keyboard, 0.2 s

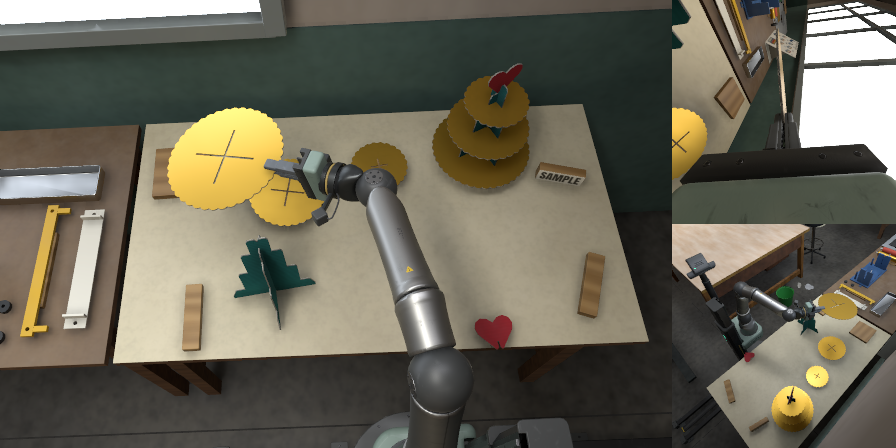R -158 961 603, -91 19 36, -19 -98 4, 2. Base. Camera 1314, -3 90 44, 100 3 0

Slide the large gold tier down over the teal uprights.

> d12 f5 s21 k1 q4 j1 x2
